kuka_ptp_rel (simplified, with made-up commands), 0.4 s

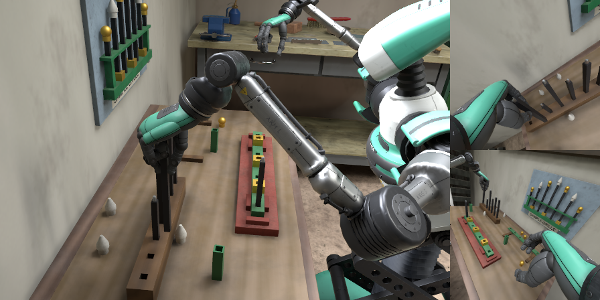R joints 102 100 -54 99 135 -82 -16, 427 -394 279, 2 42 -91, 84 49 24, 43, tips 15 18 124, 24 75 126, 6 76 125, -10 41 66, -21 39 60. L joints 104 55 -50 82 69 -93 21, 634 344 247, 0 -4 -100, -100 -2 0, 1, tips 15 -36 125, 16 -58 126, 7 -45 63, -10 -42 57, -22 -42 51. Torso joints 129. Base. Camera 497 935 615, 5 -88 -48, -100 -8 5

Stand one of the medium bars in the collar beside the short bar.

R: PTP_REL {A1 0.16, A2 -0.18, A3 0.33, A4 -0.18, A5 -0.09, A6 -0.29, A7 0.25}
R: GRIP(42.9)
L: PTP_REL {A1 1.97, A2 1.28, A3 -1.25, A4 17.37, A5 2.31, A6 -6.14, A7 15.46}
L: GRIP(0.0)
SET_torso({t1 -1.6})
